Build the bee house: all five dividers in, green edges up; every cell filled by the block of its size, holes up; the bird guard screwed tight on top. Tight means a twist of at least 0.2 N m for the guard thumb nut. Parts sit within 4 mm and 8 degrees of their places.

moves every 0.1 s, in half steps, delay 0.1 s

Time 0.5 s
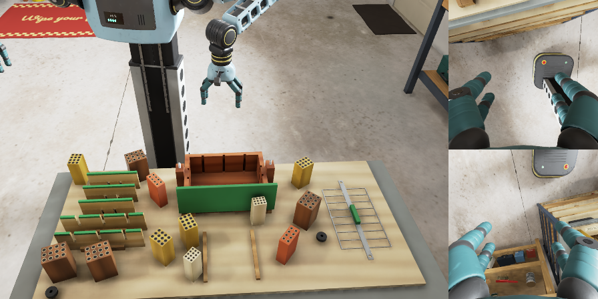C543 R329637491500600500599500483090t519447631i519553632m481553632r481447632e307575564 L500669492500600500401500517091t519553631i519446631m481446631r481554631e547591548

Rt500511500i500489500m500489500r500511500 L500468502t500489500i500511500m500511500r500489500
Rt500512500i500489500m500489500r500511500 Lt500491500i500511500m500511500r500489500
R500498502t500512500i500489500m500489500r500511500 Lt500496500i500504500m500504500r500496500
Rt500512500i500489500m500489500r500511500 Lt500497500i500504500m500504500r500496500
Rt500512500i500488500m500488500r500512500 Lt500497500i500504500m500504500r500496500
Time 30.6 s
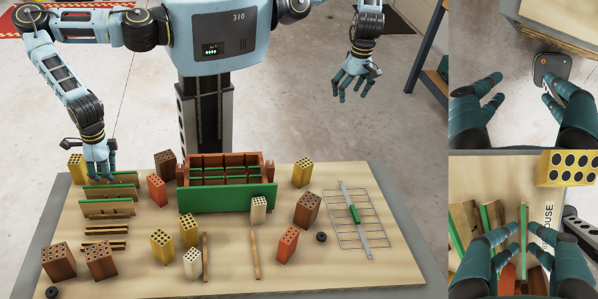C543 R417690431500600500496500600010t519486631i519513631m481514631r481487631e375607488 L601663490500600500406500465059t519538631i519462631m481462631r481538631e612589563

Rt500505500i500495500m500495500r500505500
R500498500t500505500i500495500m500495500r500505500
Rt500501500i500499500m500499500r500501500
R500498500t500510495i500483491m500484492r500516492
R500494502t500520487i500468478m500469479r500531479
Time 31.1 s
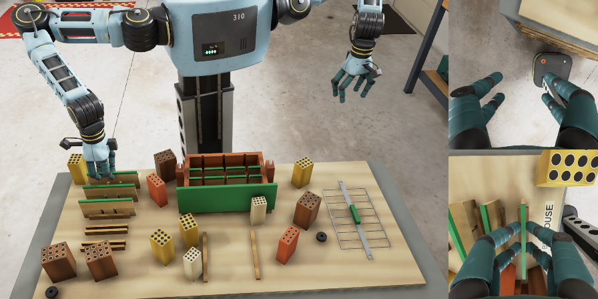C543 R417690430500600500496500600003t519491631i519510632m481510632r481491632e375607488 L601663490500600500406500465059t519538631i519462631m481462631r481538631e612589563

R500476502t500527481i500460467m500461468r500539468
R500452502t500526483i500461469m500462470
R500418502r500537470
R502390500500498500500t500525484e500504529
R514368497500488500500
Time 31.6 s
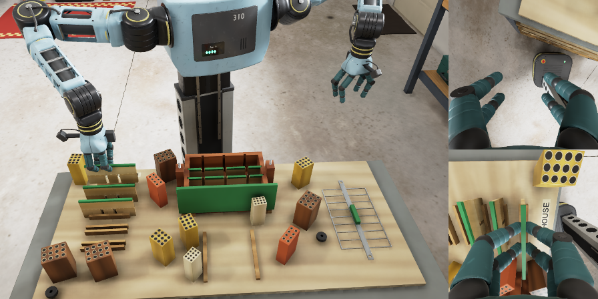C543 R417681430500600500496500600000t519493629i519508631m481508630r481493630e375606491 L601663490500600500406500465059t519538631i519462631m481462631r481538631e612589563

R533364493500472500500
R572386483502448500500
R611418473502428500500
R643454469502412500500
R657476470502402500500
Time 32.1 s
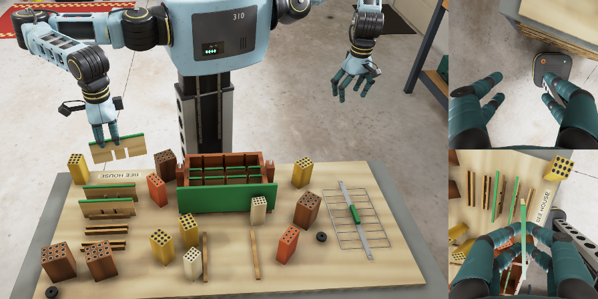C543 R430657427500600500465500594000t519493629i519508631m481508630r481493630e376608484 L600663490500600500406500465059t519538631i519462631m481462631r481538631e612589563

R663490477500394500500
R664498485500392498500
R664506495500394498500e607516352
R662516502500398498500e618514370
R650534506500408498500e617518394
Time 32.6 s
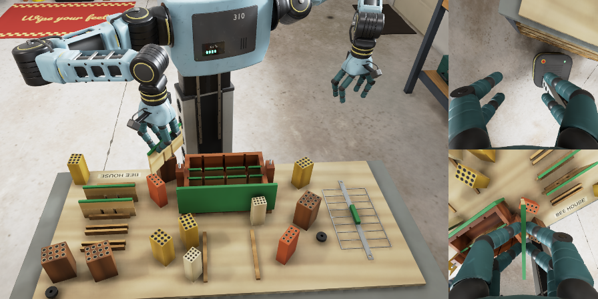C543 R461655422499600500413499549000t519493629i519508631m481508630r481493630e391612447 L601663489500600500406500465059t519538631i519462631m481462631r481538631e612589563

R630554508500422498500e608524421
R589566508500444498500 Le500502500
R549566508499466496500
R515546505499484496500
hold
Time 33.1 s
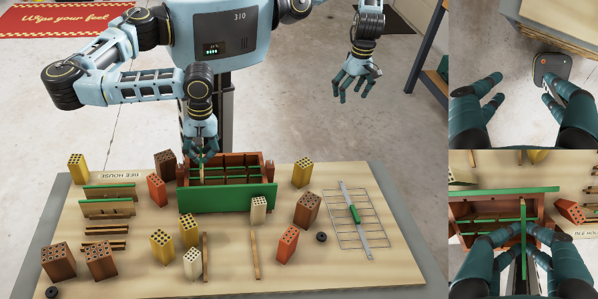C543 R487667423499600500400499497000t519493629i519508631m481508630r481493630e411617431 L601664490500600500406500465059t519538631i519462631m481462631r481538631e612588563

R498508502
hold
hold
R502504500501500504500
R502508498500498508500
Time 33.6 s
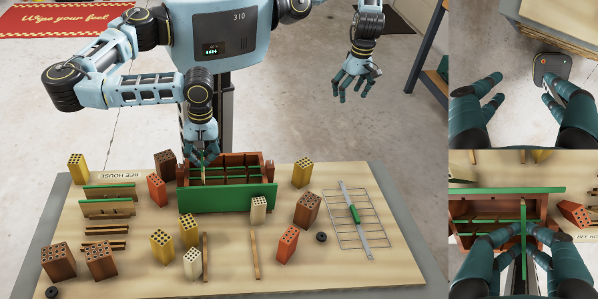C543 R487669423500600500400500496000t519493629i519508631m481508630r481493630e411619431 L601663490500600500406500465059t519538631i519462631m481462631r481538631e612589563

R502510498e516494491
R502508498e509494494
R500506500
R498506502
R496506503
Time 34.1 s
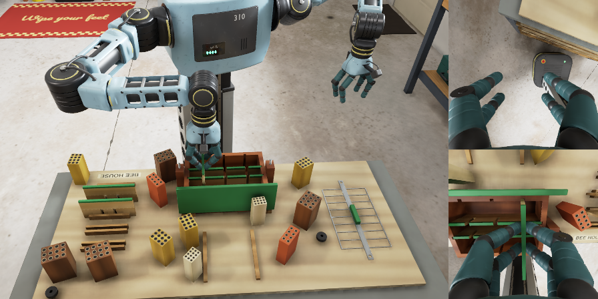C543 R488671422496600500400496495000t519493629i519508631m481508630r481493630e413618430 L601663490500600500406500465059t519538631i519462631m481462631r481538631e612589563

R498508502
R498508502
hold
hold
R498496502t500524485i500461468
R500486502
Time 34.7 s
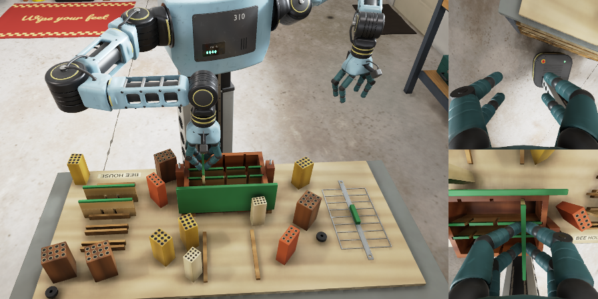C543 R488671422496600500400496495000t519493629i519508631m481508630r481493630e413618430 L601663490500600500406500465059t519538631i519462631m481462631r481538631e612589563

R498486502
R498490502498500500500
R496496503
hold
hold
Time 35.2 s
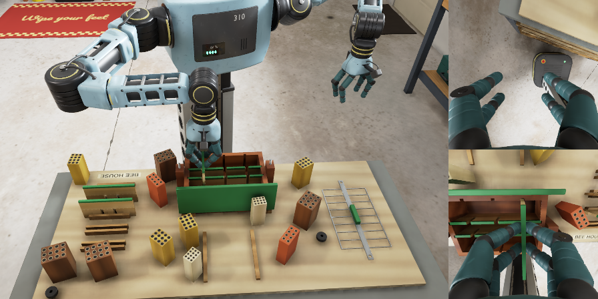C543 R488669423496600500400496495000t519493630i519508630m481508630r481493630e414618430 L601663490500600500406500465059t519538631i519462631m481462631r481538631e612589563

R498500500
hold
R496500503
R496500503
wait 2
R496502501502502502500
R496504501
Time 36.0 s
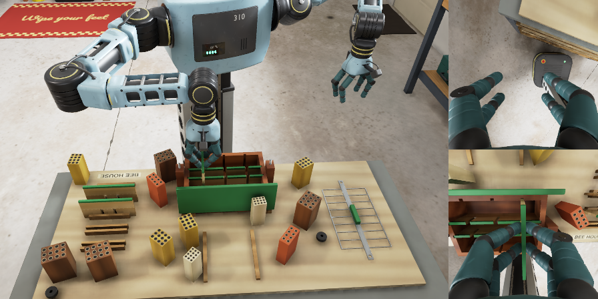C543 R487669423496600500400496495000t519493630i519508630m481508630r481493630e413618430 L601663490500600500406500465059t519538631i519462631m481462631r481538631e612589563

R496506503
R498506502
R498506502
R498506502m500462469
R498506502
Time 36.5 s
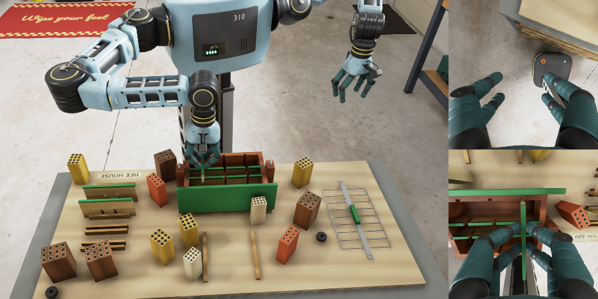C543 R487671423495600501400495496000t519493630i519508630m481508630r481493630e414618430 L601663490500600500406500465059t519538631i519462631m481462631r481538631e612589563

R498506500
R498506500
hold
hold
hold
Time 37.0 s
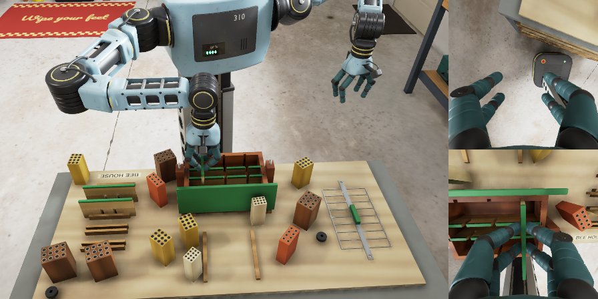C543 R487672422495600501400495496000t519493630i519508630m481508630r481493630e414619430 L601663490500600500406500465059t519538631i519462631m481462631r481538631e612589563

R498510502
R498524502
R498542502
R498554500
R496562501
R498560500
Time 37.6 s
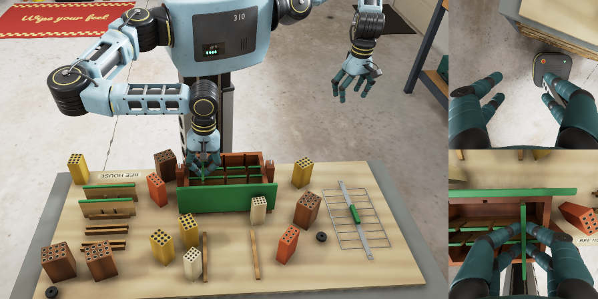C543 R487678423495600501400495496000t519493630i519508630m481508630r481493630e414621430 L601663490500600500406500465059t519538631i519462631m481462631r481538631e612589563

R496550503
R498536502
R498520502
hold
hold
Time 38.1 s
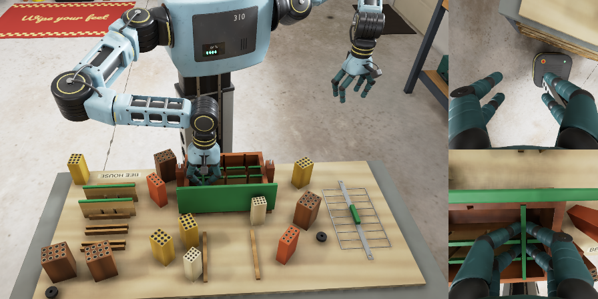C543 R487688423495600501400495496000t519493630i519508630m481508630r481493630e414625430 L601663490500600500406500465059t519538631i519462631m481462631r481538631e612589563

hold
Rt500518490i500468478m500469478r500530479
R496500501t500506497i500488494m500488494r500511494
R496496501t500499500i500501500m500501500r500499500
R498490500t500497500i500503500m500503500r500497500
R498466502500504498500t500496500i500505500m500505500r500496500
R494436501500510498500t500488501i500512500m500511500r500488500
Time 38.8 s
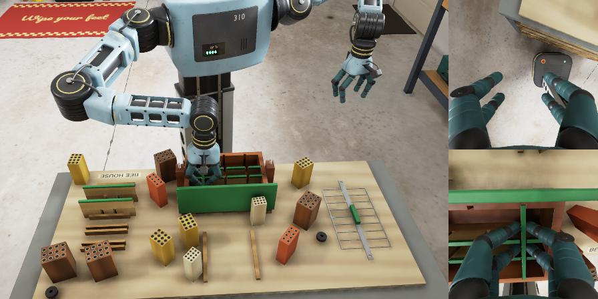C543 R487688422495600501400495496004t519490630i519510631m481510631r481490631e414625430 L601663490500600500406500465059t519538631i519462631m481462631r481538631e612589563

R473406499500528498500
R446392497500548500500t500493500i500507500r500492500
R403412495500568500500t500498500m500503500
R368446492500580500500
R343478491500590500500
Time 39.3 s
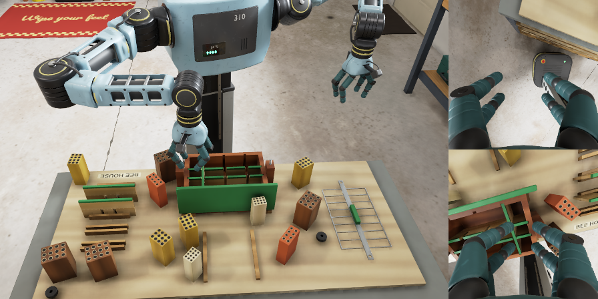C543 R480670422497600501402497520025t519479631i519521631m481521631r481479631e406618434 L601663490500600500406500465059t519538631i519462631m481462631r481538631e612589563

R333492491500596500500
R333498491500600500500
R333500491498602500500
R333504491498598500500
R339512490498592500500e458472623
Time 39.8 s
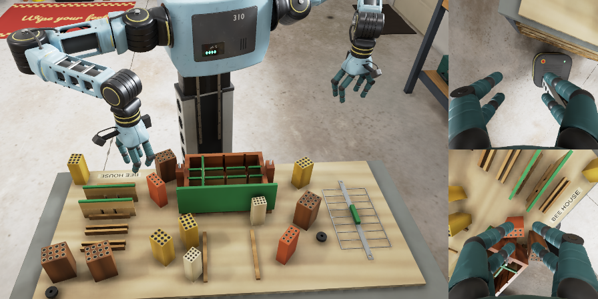C543 R445668420500600502439499579025t519479631i519521631m481521631r481479631e382612461 L600663490500600500406500465059t519538631i519462631m481462631r481538631e612589563

R364544493498582502500e475486589
R397578494498568502500e488492553
R438592498498546502500
R469586500498526502500
R490554502
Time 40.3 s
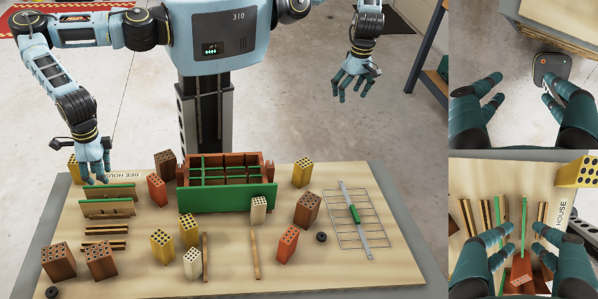C543 R418680418500600501493499600025t519479631i519521631m481521631r481479630e376608479 L600663490500600500406500465059t519538631i519462631m481462631r481538631e612589563

R496526503
hold
hold
hold
R500500502
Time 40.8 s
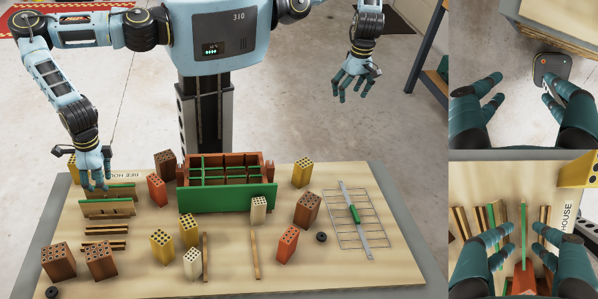C543 R417685418500600500496500600025t519479631i519521631m481521631r481479630e376608478 L601663490500600500406500465059t519538631i519462631m481462631r481538631e612589563

hold
R502500502
hold
hold
R500498502
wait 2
R499514504t500504500i500495500m500496500r500504500
R499526504
R499530504t500504500m500496500
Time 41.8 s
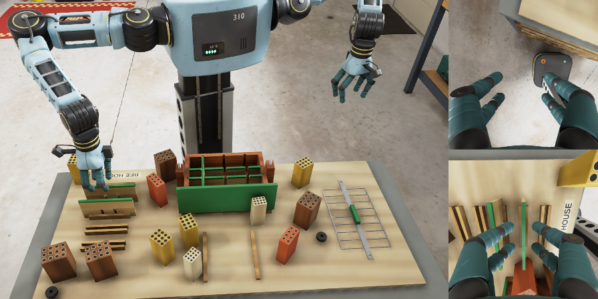C543 R418686418500600500496500600024t519480631i519520631m481520631r481480630e376608478 L601663490500600500406500465059t519538631i519462631m481462631r481538631e612589563

R500522502t500504500i500495500m500496500r500504500
Rt500504500i500495500m500496500
Rt500504500i500495500m500496500r500504500
Rt500504500i500495500m500496500
Rt500504500i500495500m500496500r500504500
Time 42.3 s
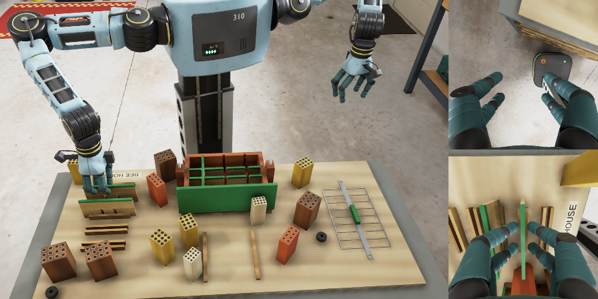C543 R418690418500600500496500600010t519486631i519513631m481514631r481485630e377608477 L601663490500600500406500465059t519538631i519462631m481462631r481538631e612589563

Rt500504500i500495500m500496500
Rt500504500i500495500m500496500r500504500
R498498502t500499500i500501500m500496500
R498492502m500496501r500504501
R498476502t500506498i500490496m500493497r500507498
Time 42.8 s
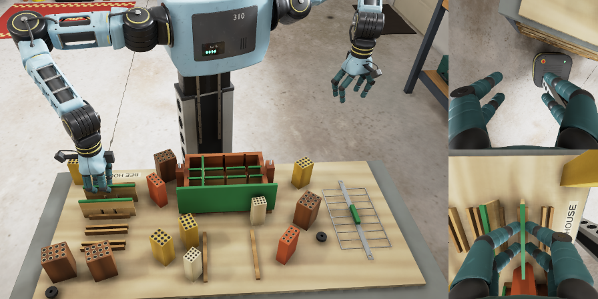C543 R418690418500600500496500600003t519490631i519509632m481510631r481489631e377608477 L601663490500600500406500465059t519538631i519462631m481462631r481538631e612589563

R500454502t500518491i500473485m500477486r500523487
R500420502t500527484i500462472m500464472r500536473
R504392501500494500500t500528482i500460468m500462469r500538469
R523372503500478500500m500463470r500537470e498502511
R550368504502460500500e501512484
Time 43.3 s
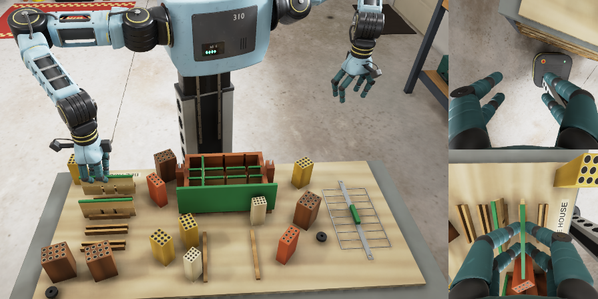C543 R418681418500600500496500600000t519492630i519507631m481507630r481492630e376607480 L601663489500600500406500465059t519538631i519462631m481462631r481538631e612589563

R587388507502444500500
R620414508502434500500
R645448509502426500500
R655470511502420500500
R660488514502416500500
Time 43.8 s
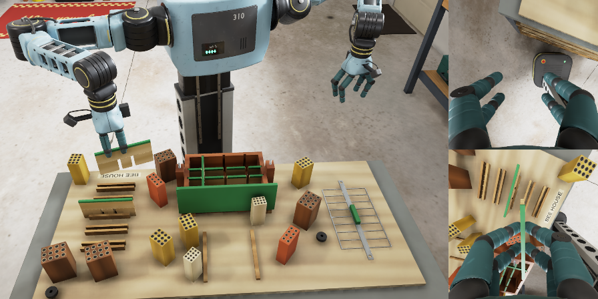C543 R437656419499600500457500590000t519492630i519507631m481507630r481492630e379609469 L600663490500600500406500465059t519538631i519462631m481462631r481538631e612589563

R662496514502414498500
R662500516502414498500e608514368
R662500516500414498500
R662506516500418498500
R660516514499424496500
